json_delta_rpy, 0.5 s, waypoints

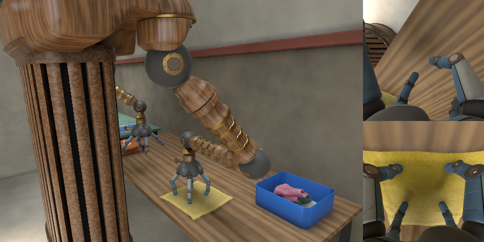R 426 84 20, 0 0 -100, 71 -71 1, 134, tips 0 -77 179, 78 0 178, 0 77 179, -77 0 179. L 418 525 139, 0 0 -100, 14 99 0, 44, tips 0 32 179, 146 0 157, 0 -32 179, -144 0 159. Base. Camera -314 -770 649, 62 76 -22, 77 -64 -4

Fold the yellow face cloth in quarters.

{"right": {"position": {"x": 7.2, "y": -10.9, "z": 43.4}, "rotation": {"roll": 0.1, "pitch": 0.0, "yaw": 3.7}, "grip": 0.72, "thumb": {"thumb_x": 0.0, "thumb_y": -3.6, "thumb_z": 0.1}, "index": {"index_x": 1.6, "index_y": -0.5, "index_z": 0.4}, "middle": {"middle_x": -0.9, "middle_y": 3.2, "middle_z": 0.7}, "ring": {"ring_x": -2.5, "ring_y": 0.4, "ring_z": 0.1}}, "left": {"position": {"x": 0.1, "y": 0.1, "z": -0.1}, "thumb": {"thumb_x": 0.0, "thumb_y": 0.1, "thumb_z": 0.0}, "index": {"index_x": -0.2, "index_y": 0.0, "index_z": 0.3}, "middle": {"middle_x": 0.0, "middle_y": -0.1, "middle_z": 0.0}, "ring": {"ring_x": -2.3, "ring_y": 0.0, "ring_z": -2.2}}}
